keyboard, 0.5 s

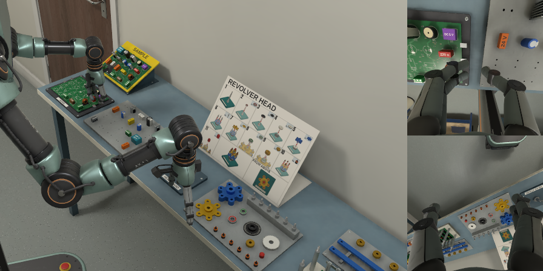R -1 1002 930, 0 100 0, -30 0 95, 126, tips 0 -75 146, 12 74 147, -12 74 147. L -362 1187 1635, -2 100 1, 69 3 -72, 22, tips 0 20 146, 12 -19 147, -12 -19 146. Base. Camera 1245, 4 64 77, 100 -6 0

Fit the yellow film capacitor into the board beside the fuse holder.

R> d1 L> d111 s62 i1 e1
